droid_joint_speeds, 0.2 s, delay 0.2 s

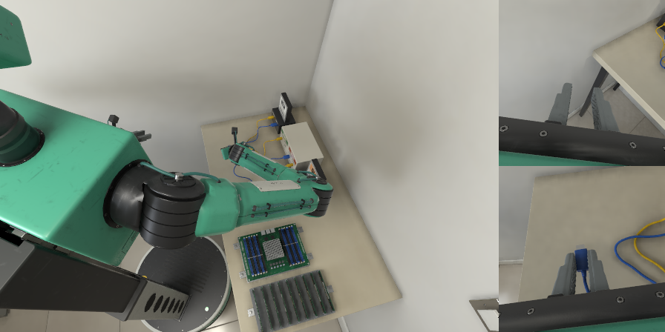R joints 47 42 -92 97 17 -28 -132, 572 -117 64, 53 46 -71, 66 -75 1, 16. L joints 26 60 -82 135 -23 -66 -93, 425 207 192, 81 -14 -57, -17 -99 0, 27. Torso joints 883. Base. Camera -34 -439 1019, 49 18 -85, 36 -93 0

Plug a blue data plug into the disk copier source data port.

[-0.15, -0.01, 0.28, 0.06, -0.18, -0.53, 0.48, 1.00, 0.00, 0.00, 0.00, 0.00, 0.00, 0.00, 0.00, 0.76, 0.000, 0.000, 0.000, 0.00]
